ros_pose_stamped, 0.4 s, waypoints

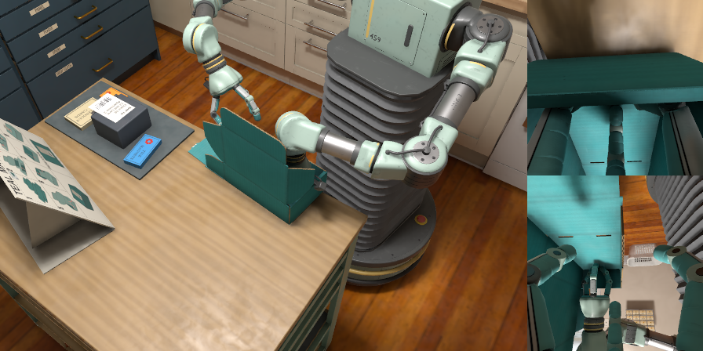R 460 -188 103, -3 63 -78, -88 36 32, 102, tips 0 -59 147, 51 29 147, -51 29 147. L 515 40 17, 0 -1 -100, 86 52 0, 20, tips 0 17 146, 16 -7 146, -17 -8 146. Base. Camera 1103 551 1031, -44 -46 -77, -71 70 -1
right_pose: {position: {x: 0.4603, y: -0.1877, z: 0.1031}, orientation: {x: -0.484, y: 0.809, z: 0.292, w: 0.159}}
right_gripper: {position: 0.1016}
right_thumb: {thumb_x: 0.0000, thumb_y: -0.0590, thumb_z: 0.1466}
right_index: {index_x: 0.0506, index_y: 0.0292, index_z: 0.1466}
right_middle: {middle_x: -0.0511, middle_y: 0.0293, middle_z: 0.1468}
left_pose: {position: {x: 0.5147, y: 0.0397, z: 0.0168}, orientation: {x: 0.491, y: 0.871, z: -0.004, w: 0.004}}
left_gripper: {position: 0.0200}
left_thumb: {thumb_x: 0.0000, thumb_y: 0.0170, thumb_z: 0.1455}
left_index: {index_x: 0.0164, index_y: -0.0073, index_z: 0.1456}
left_middle: {middle_x: -0.0172, middle_y: -0.0082, middle_z: 0.1459}
base: {forward: 0.0000, left: 0.0000, turn_left: 0.000}

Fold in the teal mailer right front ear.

right_pose: {position: {x: 0.4938, y: -0.1744, z: 0.0623}, orientation: {x: -0.482, y: 0.768, z: 0.372, w: 0.197}}
right_gripper: {position: 0.0851}
right_thumb: {thumb_x: 0.0000, thumb_y: -0.0505, thumb_z: 0.1467}
right_index: {index_x: 0.0425, index_y: 0.0244, index_z: 0.1466}
right_middle: {middle_x: -0.0423, middle_y: 0.0239, middle_z: 0.1468}
left_pose: {position: {x: 0.5123, y: 0.0415, z: 0.0055}, orientation: {x: 0.490, y: 0.872, z: -0.002, w: -0.002}}
left_gripper: {position: 0.0248}
left_thumb: {thumb_x: 0.0000, thumb_y: 0.0198, thumb_z: 0.1471}
left_index: {index_x: 0.0194, index_y: -0.0119, index_z: 0.1482}
left_middle: {middle_x: -0.0152, middle_y: -0.0113, middle_z: 0.1470}
base: {forward: 0.0001, left: 0.0000, turn_left: 0.000}
